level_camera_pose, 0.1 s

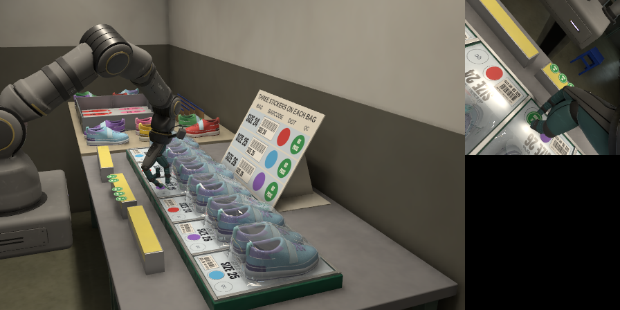R -189 469 1222, 38 91 15, -84 41 -36, 3, tips 13 28 104, 13 51 106, 5 37 62. Base. Camera 505, 0 30 95, 100 -1 0
R453617556538591515416541464003t500500500i500500500m500500500 B500500500

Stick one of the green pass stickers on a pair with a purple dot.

R453620556523597511411526462003
